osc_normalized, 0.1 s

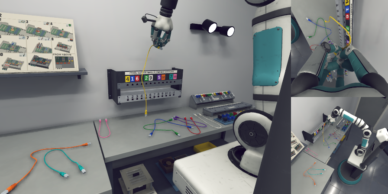R 611 39 1349, 43 3 -90, 46 -87 19, 6, tips 0 -4 140, -14 4 115, 6 10 140, -7 16 141, 21 8 90. Base. Camera -142 447 1308, 87 -40 -27, -41 -91 2

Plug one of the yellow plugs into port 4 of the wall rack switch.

[0.000, 0.000, 0.000, 0.000, 0.000, 0.000, 1.00, 0.000, 0.000, 0.000, 0.000, 0.000, 0.000, 0.000, 0.000, 0.000, 0.000, 0.000, 0.000, 0.000, 0.000, 0.000, 0.000, 0.000, 0.000]
